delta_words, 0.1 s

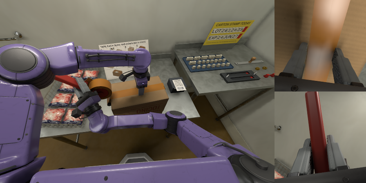R -265 352 304, -52 -45 73, 77 -62 17, 26. L 15 472 357, 0 100 0, -22 0 98, 47. Base. Head -4 54. Camera 733, 0 81 59, 100 0 0

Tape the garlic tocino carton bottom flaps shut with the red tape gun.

R left 31 down 7 near 7 tipaway 2 tipright 6 close 26 L down 6 away 1 tipaway 0 open 1 B500500500
